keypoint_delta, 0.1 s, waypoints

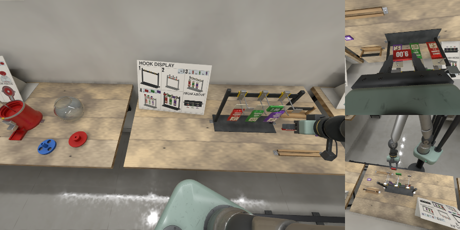R 493 521 300, 2 85 53, -100 0 3, 51. Base. Camera 773, 0 83 56, 100 0 0

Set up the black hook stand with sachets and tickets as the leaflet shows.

R459471515488503494510502494 B500500500
